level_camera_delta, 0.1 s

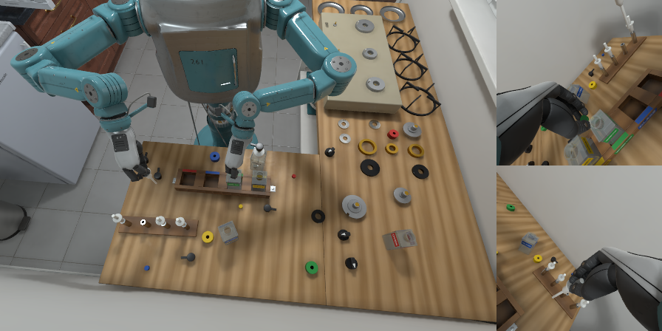R -284 609 276, 1 100 0, 12 -1 -99, 0, tips 15 39 124, 24 53 125, 6 56 125. L -39 723 333, 1 100 1, 22 -1 98, 9, tips 16 -35 124, 24 -58 125, 7 -59 125. Base. Camera 893, 1 90 43, 100 -1 0

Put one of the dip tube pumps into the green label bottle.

R500500500500500500499t501506498i499497499m500497499 L499501500499500500491t501495499i499504499m500502499
